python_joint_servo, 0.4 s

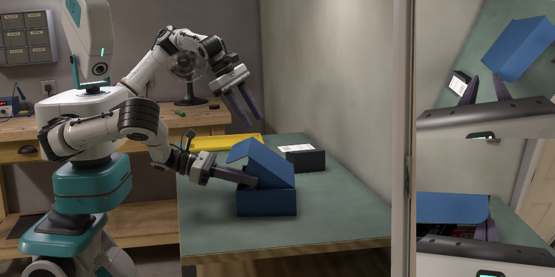R joints 109 32 -129 133 12 -91 128, 544 -151 99, 96 -5 -27, -8 -99 -8, 2. L joints 139 23 -117 95 110 -69 20, 538 90 219, 46 -4 -89, -62 -72 -29, 40. Torso joints 276. Base. Camera 625 -1552 548, -14 96 -23, 99 12 -7
right.servo_j([1.906, 0.557, -2.246, 2.323, 0.205, -1.584, 2.235])
right.gripper.move(0.002)
left.servo_j([2.418, 0.404, -2.047, 1.651, 1.920, -1.206, 0.343])
left.gripper.move(0.040)
torso.move(0.276)
base.move(0.000, 0.000, 0.000)

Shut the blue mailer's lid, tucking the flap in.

right.servo_j([1.907, 0.556, -2.243, 2.319, 0.216, -1.580, 2.232])
right.gripper.move(0.004)
left.servo_j([2.250, 0.152, -1.891, 1.231, 2.090, -1.458, -0.221])
left.gripper.move(0.059)
